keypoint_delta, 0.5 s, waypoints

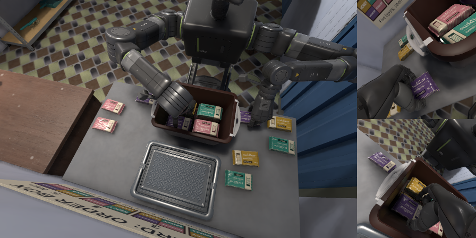R -21 561 270, -6 97 -25, 26 25 93, 40, tips 15 9 125, 15 83 125, 6 44 64, -10 43 56, -22 41 51. L 288 646 303, 2 99 13, 17 -14 98, 35, tips 15 -12 124, 15 -80 125, 7 -43 72, -10 -40 64, -21 -39 58. Base. Camera 666, -3 90 42, 100 4 0

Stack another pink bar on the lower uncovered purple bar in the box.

R458437494475506529514498501t500501500i500500500m500499509r500498509l501498508 L511426496497501485503497516t501473495i502527494m500500494r500500496l500500496 B500500500
